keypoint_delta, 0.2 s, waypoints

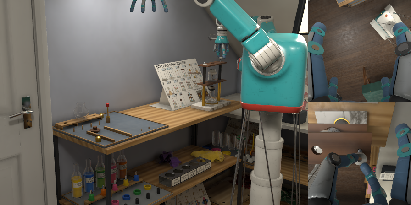R 420 321 2546, 0 100 0, 100 0 8, 10, tips 0 -12 122, 76 0 122, 0 11 121, -83 0 119. L -22 26 1703, 0 100 0, 30 0 95, 126, tips 0 73 123, 73 0 123, 0 -73 123, -73 0 123. Base. Camera 1493, 0 24 97, 100 0 0

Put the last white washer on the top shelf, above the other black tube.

R499508502509500500490500499t500506497i500500500m500491495r498500499 L500500500500500500500500500m500500500 B500500500
